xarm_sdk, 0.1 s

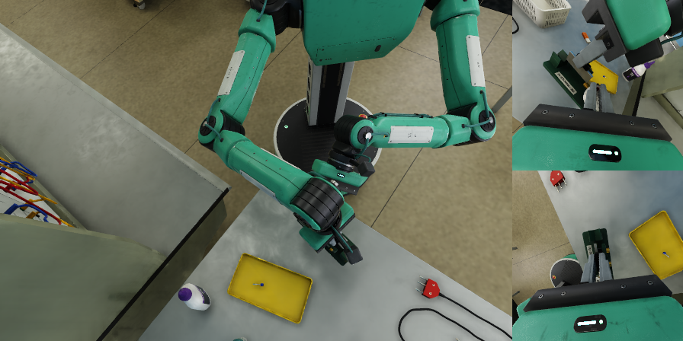R 721 -165 183, 8 23 -97, 60 -79 -14, 8. L 660 -188 183, 72 -44 -53, -25 -88 40, 6. Camera 891 -274 904, -45 -7 -89, 6 99 -11
right.set_servo_cartesian([720.6, -165.4, 182.6, -171.6, -11.6, 35.7])
right.set_gripper_position(59)
left.set_servo_cartesian([660.2, -187.8, 183.0, 143.3, -48.3, 13.4])
left.set_gripper_position(47)

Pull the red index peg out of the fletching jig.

right.set_servo_cartesian([720.4, -166.7, 182.4, -171.5, -11.6, 35.7])
right.set_gripper_position(4)
left.set_servo_cartesian([654.2, -179.5, 197.8, 142.8, -48.5, 13.7])
left.set_gripper_position(0)
